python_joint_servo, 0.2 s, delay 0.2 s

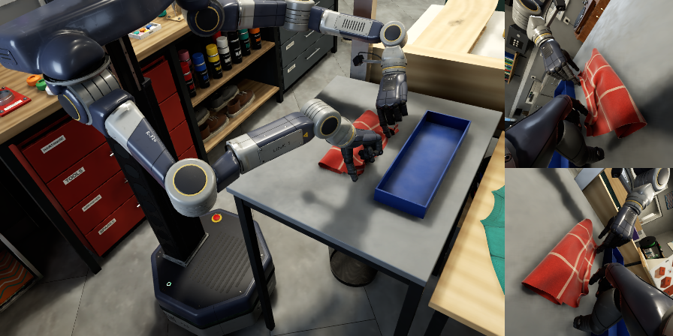R joints 9 67 -78 67 62 -50 -25, 582 86 23, 30 -7 -95, 25 97 0, 44, tips 15 6 125, 15 87 126, 6 43 72, -10 41 63, -22 40 56. L joints 47 75 -85 52 113 -69 -103, 608 278 24, 32 -1 -95, 3 100 0, 44, tips 15 -7 125, 15 -88 126, 6 -44 71, -10 -40 65, -22 -40 56. Torso joints 571. Base. Camera 735 -605 691, -43 60 -68, 87 47 -13
right.servo_j([0.153, 1.171, -1.364, 1.173, 1.087, -0.881, -0.444])
right.gripper.move(0.044)
right.move_thumb(0.015, 0.006, 0.125)
right.move_index(0.015, 0.087, 0.126)
right.move_middle(0.006, 0.043, 0.072)
right.move_ring(-0.010, 0.041, 0.063)
right.move_little(-0.022, 0.040, 0.056)
left.servo_j([0.826, 1.302, -1.475, 0.908, 1.980, -1.212, -1.792])
left.gripper.move(0.044)
left.move_thumb(0.015, -0.007, 0.125)
left.move_index(0.015, -0.088, 0.126)
left.move_middle(0.006, -0.044, 0.071)
left.move_ring(-0.010, -0.040, 0.065)
left.move_little(-0.022, -0.040, 0.056)
torso.move(0.571)
base.move(0.000, 0.000, 0.000)

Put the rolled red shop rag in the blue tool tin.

right.servo_j([0.198, 1.204, -1.337, 1.251, 1.080, -0.951, -0.372])
right.gripper.move(0.047)
right.move_thumb(0.015, 0.004, 0.125)
right.move_index(0.015, 0.089, 0.125)
right.move_middle(0.006, 0.044, 0.074)
right.move_ring(-0.010, 0.041, 0.066)
right.move_little(-0.021, 0.040, 0.058)
left.servo_j([0.846, 1.346, -1.442, 0.914, 1.986, -1.253, -1.743])
left.gripper.move(0.047)
left.move_thumb(0.015, -0.005, 0.125)
left.move_index(0.015, -0.090, 0.126)
left.move_middle(0.006, -0.043, 0.075)
left.move_little(-0.022, -0.040, 0.059)
